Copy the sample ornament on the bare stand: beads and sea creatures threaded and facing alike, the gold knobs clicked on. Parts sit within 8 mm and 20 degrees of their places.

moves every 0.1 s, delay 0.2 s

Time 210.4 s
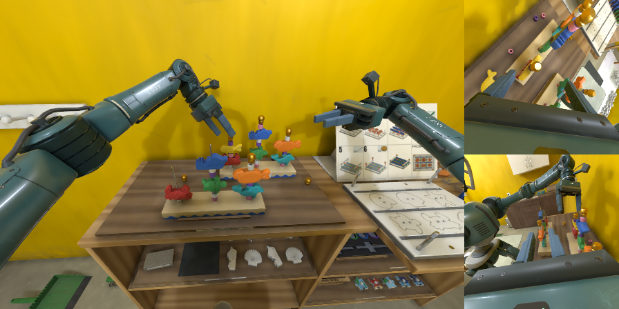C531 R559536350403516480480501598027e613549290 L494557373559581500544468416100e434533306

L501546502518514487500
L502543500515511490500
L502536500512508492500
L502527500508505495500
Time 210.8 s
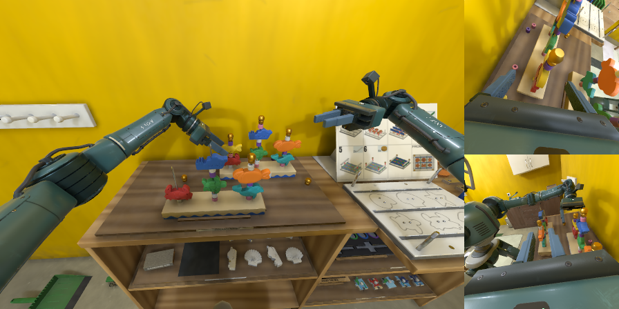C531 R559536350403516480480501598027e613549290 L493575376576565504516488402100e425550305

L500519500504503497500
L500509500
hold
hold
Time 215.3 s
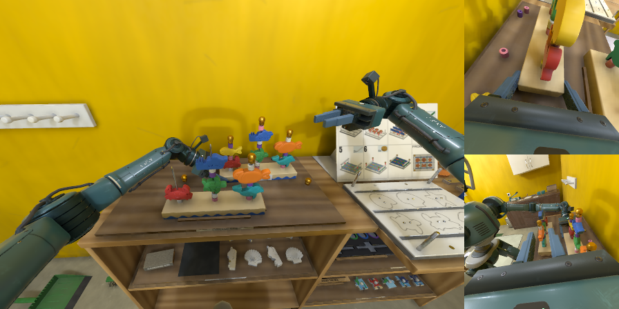C531 R559536350403516480480501598027e613549290 L494599371582557508509500400080e417568299

L502500489
L502500491
L502500493
hold
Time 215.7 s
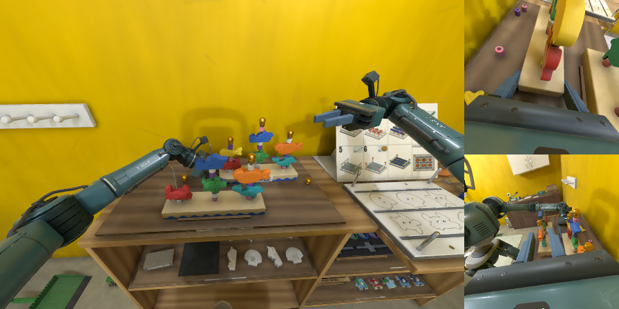C531 R559536350403516480480501598027e613549290 L494599369581557508510500401080e414569297

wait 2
L502500496500504500500
L502500495
L502500494500505500500
hold
L502500495500505500500
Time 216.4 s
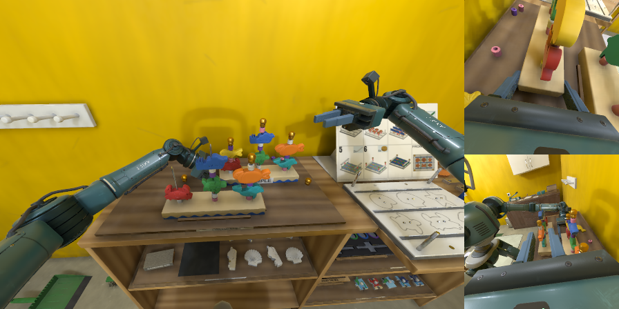C531 R559536350403516480480501598027e613549290 L494599368582557506508500400080e414569297

hold
hold
L500500500500500500500
hold
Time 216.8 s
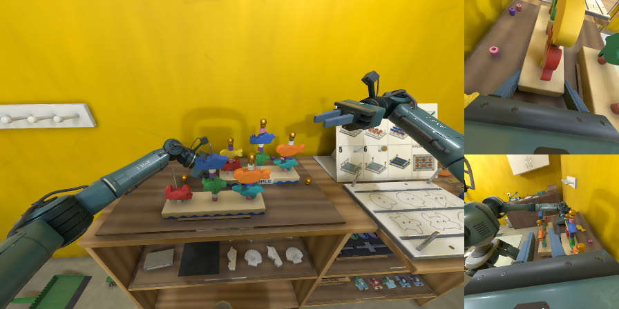C531 R559536350403516480480501598027e613549290 L494599367582557505506500400080e414569298

hold
hold
L500500500500500500520
hold
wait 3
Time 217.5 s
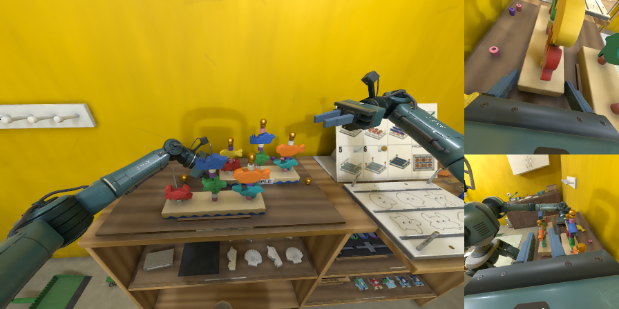C531 R559536350403516480480501598027e613549290 L494599367582557505506500400097e414569298

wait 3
L495493497500503500500
L489487495500504500500
L482482497
L478481499498499500460
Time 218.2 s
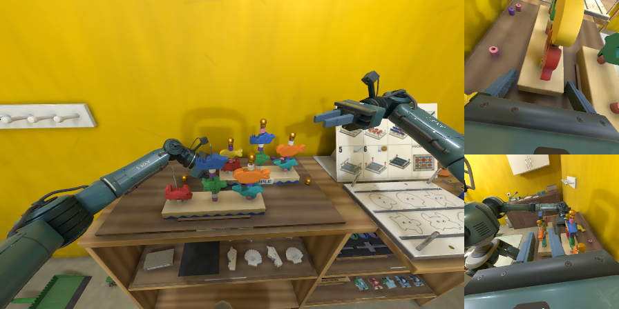C531 R559536350403516480480501598027e613549290 L493598367582557504505500400100e414568298

L478484500490493501460
L480488501481486502460
L482492502475481502464
L483494502474478502500
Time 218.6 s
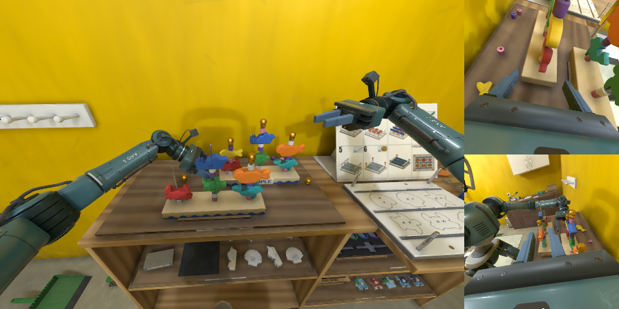C531 R559536350403516480480501598027e613549290 L485590366582558502507494400085e409565297

L485495502474478503500
L486496502474477503500
L488496503474477502500
L488497503474476502500
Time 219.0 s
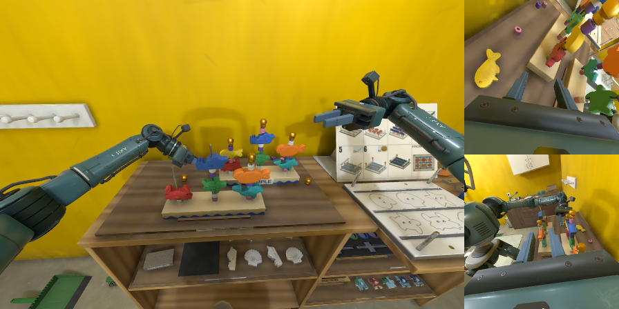C531 R559536350403516480480501598027e613549290 L478587367579562504536461415049e405560296

L489497503475476502500
L491498503475476502500
L492498504476475502500
L493499505476474502500
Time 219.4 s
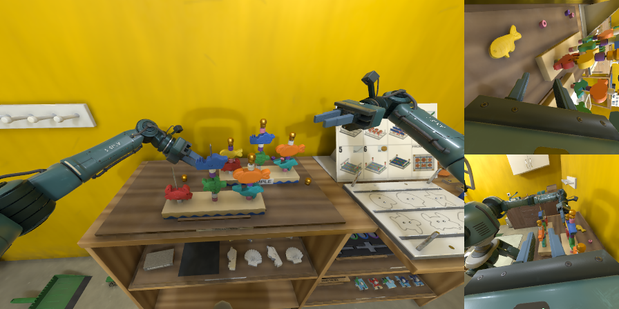C531 R559536350403516480480501598027e613549290 L473586368575566507558439447049e403556295

L493499506477474501500
L494500507477474501500
L495500507477473501500
L497500507478473501500
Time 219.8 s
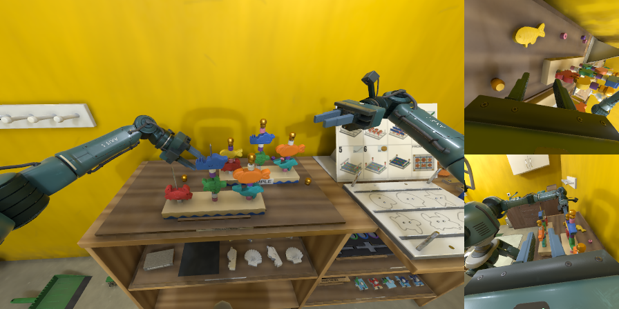C531 R559536350403516480480501598027e613549290 L469585370570571510571430500049e402552295

L497500508478473501500
L498501509478472501500
L499501510479472501500
L500502510480472501500
